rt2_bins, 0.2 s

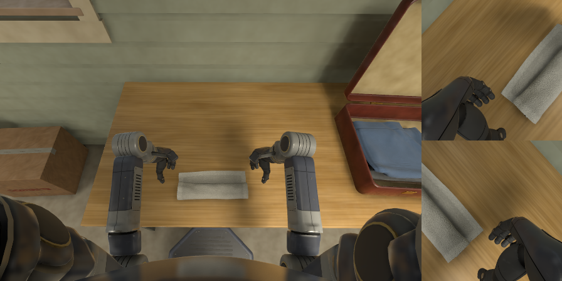R 353 -169 887, -41 -1 -91, 87 31 -39, 55, tips 15 12 124, 21 82 126, 4 82 125, -13 83 122, -28 85 109. L 347 164 887, -41 -1 -91, -88 27 39, 55, tips 15 -12 124, 21 -82 125, 4 -82 125, -13 -83 122, -28 -85 110. Base. Head 1 60. Camera 99 1 1561, 50 1 -87, 2 -100 0

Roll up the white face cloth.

0 128 134 132 128 111 127 99 127 126 128 128 130 128 129 129 128 129 129 128 128 129 128 128 122 132 130 111 129 99 128 130 128 128 128 128 128 127 128 129 127 128 129 127 128 128 128 128 128 128
